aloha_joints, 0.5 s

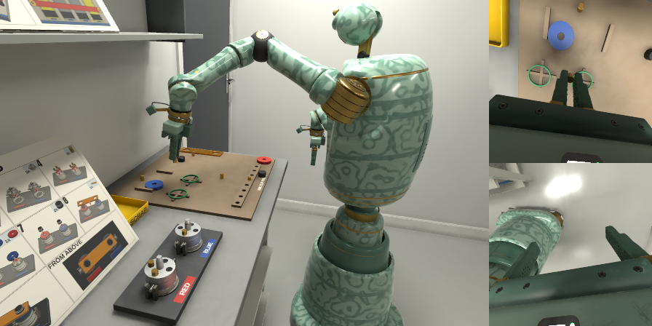R joints -7 12 6 135 121 163 95, 286 -295 767, 0 0 -100, 28 -96 0, 110. L joints 127 -14 126 93 -91 -66 -36, 539 423 967, 18 4 -98, 25 -97 0, 10. Torso joints 287. Base. Camera -87 1119 1331, 43 -81 -39, -88 -48 3
[2.212, -0.239, 2.203, 1.624, -1.581, -1.147, -0.635, 0.09, -0.130, 0.210, 0.102, 2.352, 2.115, 2.849, 1.663, 1.00, 0.287, 0.000, 0.000, 0.000]

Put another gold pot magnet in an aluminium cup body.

[2.246, -0.032, 2.088, 1.753, -1.537, -1.160, -0.989, 0.00, -0.130, 0.208, 0.102, 2.351, 2.114, 2.845, 1.662, 1.00, 0.287, 0.000, 0.000, 0.000]
